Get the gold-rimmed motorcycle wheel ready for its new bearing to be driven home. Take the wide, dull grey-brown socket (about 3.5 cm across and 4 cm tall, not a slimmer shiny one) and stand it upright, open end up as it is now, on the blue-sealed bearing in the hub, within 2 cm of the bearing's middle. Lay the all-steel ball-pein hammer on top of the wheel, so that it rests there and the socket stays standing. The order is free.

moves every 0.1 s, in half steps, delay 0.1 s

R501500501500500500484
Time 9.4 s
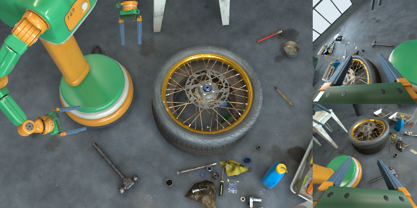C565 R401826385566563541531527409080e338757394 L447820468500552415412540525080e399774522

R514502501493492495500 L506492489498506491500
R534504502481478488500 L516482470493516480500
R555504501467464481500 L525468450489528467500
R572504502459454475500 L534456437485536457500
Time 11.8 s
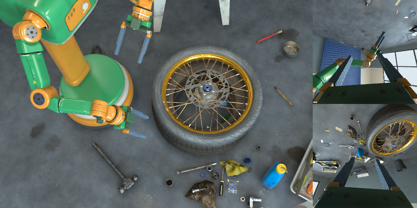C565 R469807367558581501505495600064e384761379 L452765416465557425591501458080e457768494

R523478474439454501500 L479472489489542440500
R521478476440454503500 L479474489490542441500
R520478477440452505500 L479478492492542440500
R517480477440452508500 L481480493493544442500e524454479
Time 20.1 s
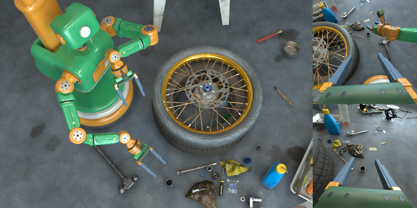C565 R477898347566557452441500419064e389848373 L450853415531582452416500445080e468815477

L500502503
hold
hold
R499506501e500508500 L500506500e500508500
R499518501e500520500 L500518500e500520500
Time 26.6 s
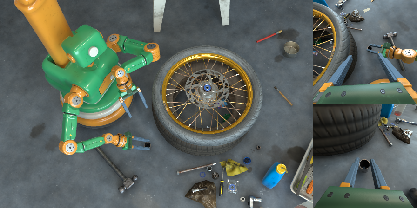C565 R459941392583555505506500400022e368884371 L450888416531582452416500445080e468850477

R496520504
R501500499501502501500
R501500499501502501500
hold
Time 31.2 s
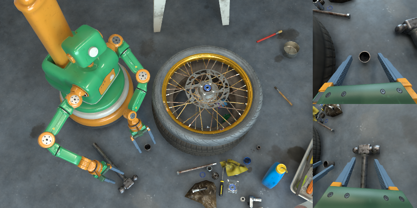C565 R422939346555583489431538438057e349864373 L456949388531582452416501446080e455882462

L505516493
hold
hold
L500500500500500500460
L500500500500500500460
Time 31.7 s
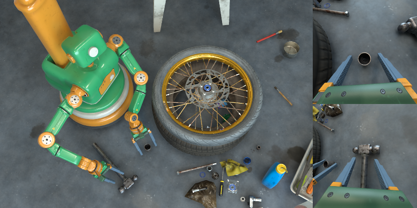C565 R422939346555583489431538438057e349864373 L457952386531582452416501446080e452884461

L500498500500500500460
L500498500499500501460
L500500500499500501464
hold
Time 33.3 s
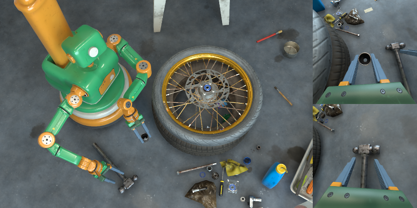C565 R422939346556582489431538438057e349864373 L458905387536582456422500437035e458861460

L540398529500486500500
L553408538499486499500
L564422547499486499500
L575436556499484499500
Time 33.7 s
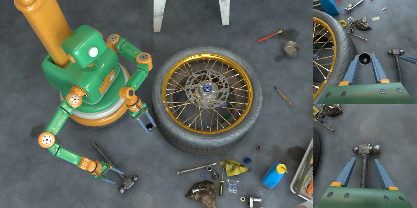C565 R422939346556582489431538438057e349864373 L467885394540582459428500430035e459850464

L582448561500484500500
L587460564500484500500
L589466565499486499500
L589472568500486497500e521488551
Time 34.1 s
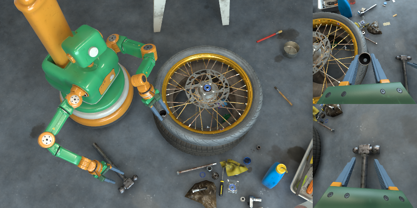C565 R422939347556582489431538438057e349864373 L485875406544582463436499423035e465846474

L590478570501486499500
L593482570501486499500
L593486570499486499500
L593490570499484499500
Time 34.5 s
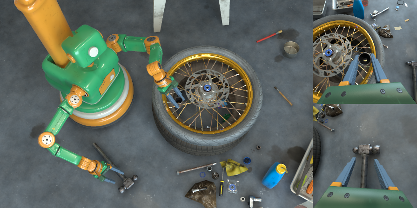C565 R422939347556582489431538438057e349864373 L504871420547582467443500418035e469845484

L593494570500486497500
L593498570501486499500
L591506571501486499500
L586518565500488497500
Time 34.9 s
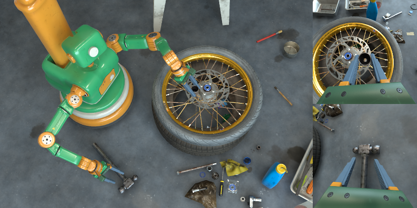C565 R422939347556582489431538438057e349864373 L523870434549582472451499413035e471845490

L576528558500490497500
L554536542500492497500
L531538526500494497500
L512526511
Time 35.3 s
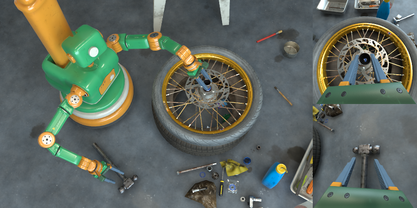C565 R422939347555583489431538438057e349864373 L536876444552582475457500410035e473848492

L504510504
hold
hold
L499500501
L498502504
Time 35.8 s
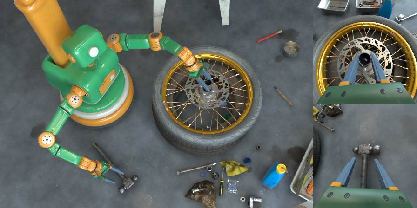C565 R422939347555583489431538438057e349864373 L537879445552582475457500410035e473850493

L500506506
L501508507
L501508507
L500508506
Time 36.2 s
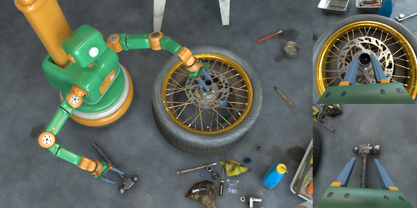C565 R422939347555583489431538438057e349864373 L537880446552582475457500410035e474851495

L500510506
L500510506
L498510504
L499510501
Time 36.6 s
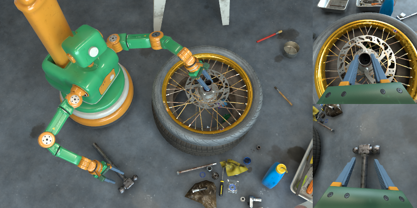C565 R422939347555583489431538438057e349864373 L538882447552582475457500410035e474852496

L499510501
L499510501
L500508500
L500500500
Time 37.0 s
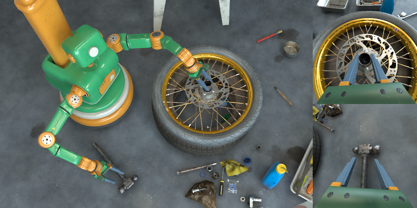C565 R422939347556582489431538438057e349864373 L537884447552581475457500410035e474854497

hold
hold
hold
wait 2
L500500500500500500540
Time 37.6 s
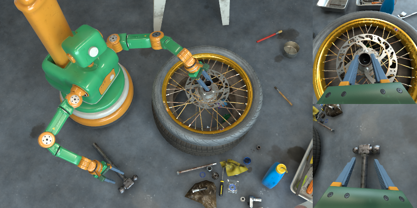C565 R422939347555583489431538438057e349864373 L537884447552582475457500410035e474854497

L501500501500500500540
L500500503500500500533
L499498501
hold
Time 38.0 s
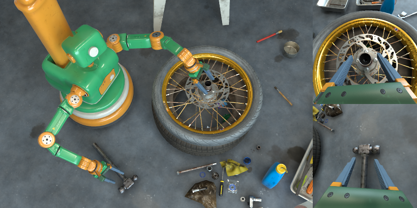C565 R422939347555583489431538438057e349864373 L538884447552582476457500410080e474854497

hold
R503504500 L497492503
R507514499500498500500 L487472506
R511526501500496500500 L478450514497498500500
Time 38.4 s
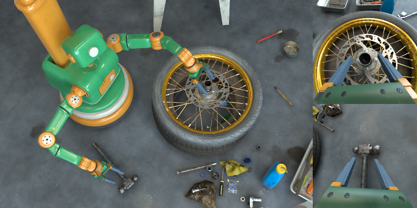C565 R422939346555582489431538438057e349864373 L537883447552582476457500410080e474853497

R512534505499496499500 L475432526497496500500
R512534508 L478434544499492499500
R508528509 L495456575500484497500
R505518509 L512482597499478496500
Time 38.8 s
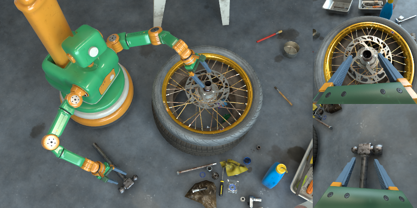C565 R424946347556582490433538437057e353867371 L533871452553581476460499408080e473848501

L524500607499474496500
L528512609500472497500
L530518608500472497500
L531520606499472496500
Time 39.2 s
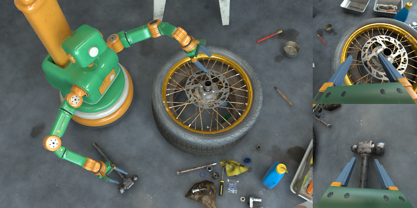C565 R425948348556582490433538437057e354868371 L538870476560579486479499402080e472851516

R500500500 L529520601500474494500
L526516592502476496500
L519514575503480497500
L514510555502486496500
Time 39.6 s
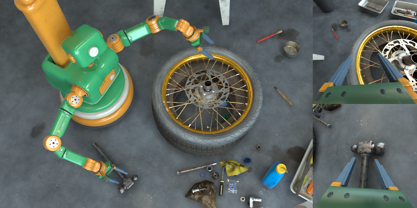C565 R425948348556582490433538437057e354868371 L543873494563577495494499400080e470854522

hold
L502502509500498500500
hold
R500500500500498500500
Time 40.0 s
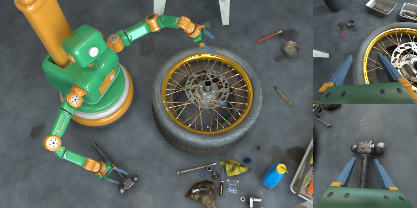C565 R425948348556582490433538437057e354868371 L545875501564577499500499400080e469855524

hold
R500500500500500500500
hold
hold
